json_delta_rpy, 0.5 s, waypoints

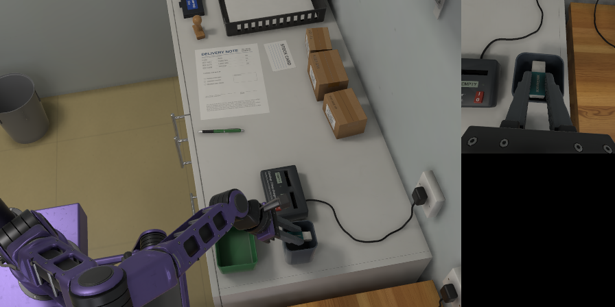R 614 -30 96, 64 -3 -77, -5 -100 0, 21. Camera 421 -560 1284, 5 56 -83, 98 -17 -5

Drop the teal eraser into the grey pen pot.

{"arm": {"position": {"x": -0.7, "y": -0.6, "z": -9.0}, "rotation": {"roll": -0.2, "pitch": 0.2, "yaw": 0.0}, "grip": 0.14}}
